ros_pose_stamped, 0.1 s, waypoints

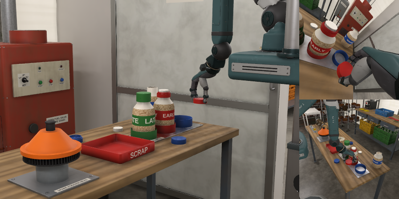R 439 -111 142, 0 0 -100, 95 -31 0, 51, tips 15 10 124, 21 76 125, 4 75 125. Camera -489 1267 430, 65 -74 -17, -75 -66 0
pose: {position: {x: 0.4389, y: -0.1110, z: 0.1418}, orientation: {x: 0.811, y: 0.585, z: 0.000, w: 0.003}}
gripper: {position: 0.0508}
thumb: {thumb_x: 0.0155, thumb_y: 0.0098, thumb_z: 0.1241}
index: {index_x: 0.0209, index_y: 0.0757, index_z: 0.1252}
middle: {middle_x: 0.0036, middle_y: 0.0755, middle_z: 0.1250}

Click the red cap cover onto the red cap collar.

pose: {position: {x: 0.4775, y: -0.0640, z: 0.2118}, orientation: {x: 0.772, y: 0.635, z: 0.000, w: 0.000}}
gripper: {position: 0.0369}
thumb: {thumb_x: 0.0162, thumb_y: 0.0270, thumb_z: 0.1222}
index: {index_x: 0.0203, index_y: 0.0645, index_z: 0.1235}
middle: {middle_x: 0.0040, middle_y: 0.0684, middle_z: 0.1233}
